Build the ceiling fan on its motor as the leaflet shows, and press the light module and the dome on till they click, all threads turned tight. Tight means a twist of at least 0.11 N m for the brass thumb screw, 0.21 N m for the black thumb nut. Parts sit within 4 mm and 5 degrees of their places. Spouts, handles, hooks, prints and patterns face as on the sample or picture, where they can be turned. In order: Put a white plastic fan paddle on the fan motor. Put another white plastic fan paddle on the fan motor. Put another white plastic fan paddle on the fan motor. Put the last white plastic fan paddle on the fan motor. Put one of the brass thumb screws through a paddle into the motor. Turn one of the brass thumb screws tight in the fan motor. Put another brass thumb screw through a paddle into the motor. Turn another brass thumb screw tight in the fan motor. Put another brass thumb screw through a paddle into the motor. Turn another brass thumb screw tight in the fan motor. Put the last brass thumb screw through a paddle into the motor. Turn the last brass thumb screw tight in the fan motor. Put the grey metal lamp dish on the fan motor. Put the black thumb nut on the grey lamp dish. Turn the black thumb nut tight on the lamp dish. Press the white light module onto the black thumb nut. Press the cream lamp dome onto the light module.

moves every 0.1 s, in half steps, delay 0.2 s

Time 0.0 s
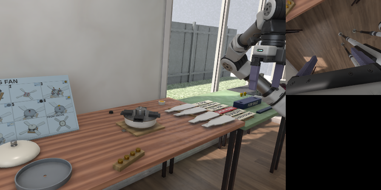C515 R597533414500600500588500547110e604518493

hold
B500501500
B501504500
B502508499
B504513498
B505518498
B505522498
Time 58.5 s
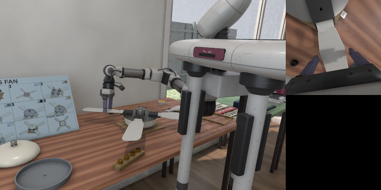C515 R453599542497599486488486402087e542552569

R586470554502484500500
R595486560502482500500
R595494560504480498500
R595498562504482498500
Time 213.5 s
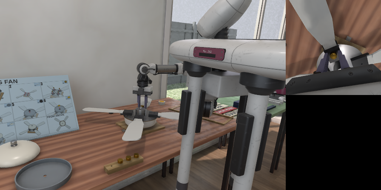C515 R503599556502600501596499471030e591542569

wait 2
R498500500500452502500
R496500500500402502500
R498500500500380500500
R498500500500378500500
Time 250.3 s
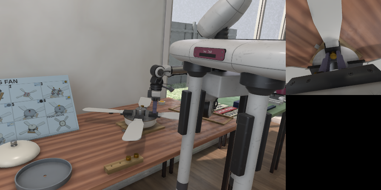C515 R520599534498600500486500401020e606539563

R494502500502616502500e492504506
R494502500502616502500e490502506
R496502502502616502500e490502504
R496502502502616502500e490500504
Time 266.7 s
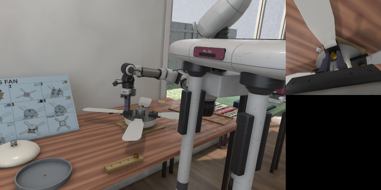C515 R481598539500600500535500594020e562554574

R500500500500622500500
R500500500500622500500
R500500498500622500500
R500500498500622500500e504470490
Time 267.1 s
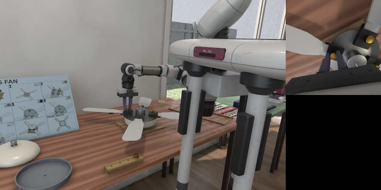C515 R481598539500600500595500531020e564547573

R500502498500622500500e500494498
R500502498500622500500
R498502498500622500500e498502500
R498502498500622500500e498502500
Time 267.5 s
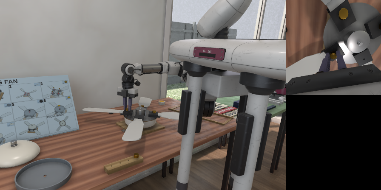C515 R481598539500600500584500445020e565541571

R498502500500622500500e498512504
R498502500500622500500e500498500
R498502500500622500500e500504502
R498502500500624500500e500500500
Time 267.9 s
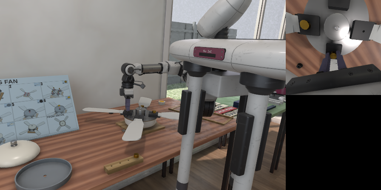C515 R481598539500600500510500400020e565541571

R498502500500624500500e500506502
R498502500500622500500e500500500
R498502500500622500500e500500500
R498502500500622500500e500504502
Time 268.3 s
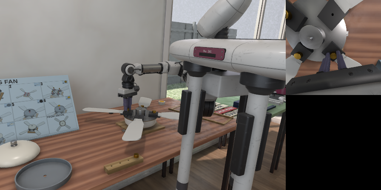C515 R481598539500600500428500431020e565541571

R498502500500622500500e500504502
R498502500500616500510e498506502
R498502500500574500508
R498502500500522500500
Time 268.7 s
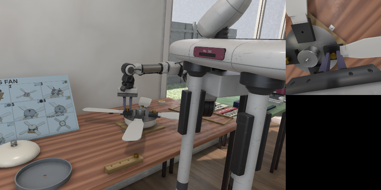C515 R481598539500600500401500513020e565541571

R500502500500456500500
R500500500500404500500e495538512
R500500500500382500500
R500500500500378500500
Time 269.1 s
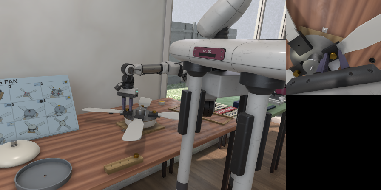C515 R481598539500600500405500532029e565542571

R500500500500378500500
R500498502500378500500
R500500502500378500500
R500500500500378500500e498510502
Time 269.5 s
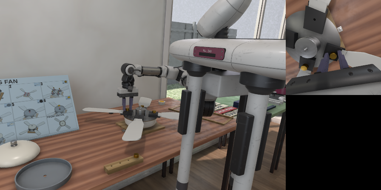C515 R481598538500600500415500447028e563550574

R500500500500378500500
R500500500500378500500e504494500
R500500500500376500500e502490498
R500500500500376500500
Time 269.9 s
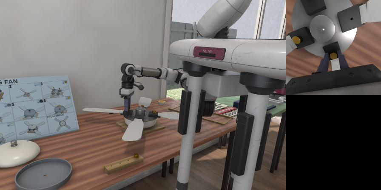C515 R481598539500600500488500401028e562554574

R500500498500378500500e500500500
R500500500500378500500e502496500
R502498500500378500500
R500500500498378500500e502498500
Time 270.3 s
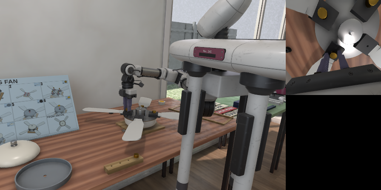C515 R481598539500600500570500429028e562554574

R500502500498378500500e500494498
R500500500500378500500e500500500
R500500500500378500500e500492498
R500500500500378500500
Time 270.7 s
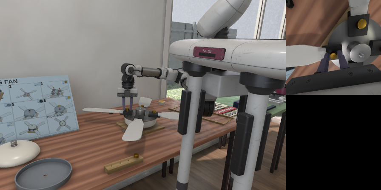C515 R481598539500600500599500510028e563553574

R500498500500378500500e498502500
R498500500500384500500e500490498
R500500500500426500500
R500500500
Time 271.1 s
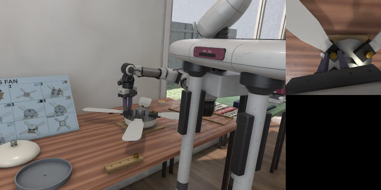C515 R481598538500600500554500584028e563554574

R500500500500496500500
hold
R500500500500500500484
R500500500500502500500
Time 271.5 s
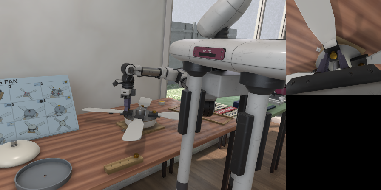C515 R481598539500600500524500597028e563553574

R500500502500510500500
R500500500500552500500
R500500500500596500500
R500500500500618500500
R500500500500622500500
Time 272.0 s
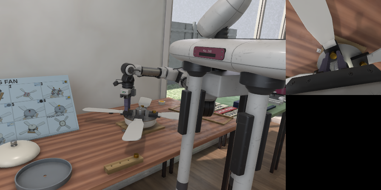C515 R481598539500600500539500592020e563551574

R500500500500622500500
R500500498500622500500
R500500498500622500500e502478492
R500500498500622500500e500490496
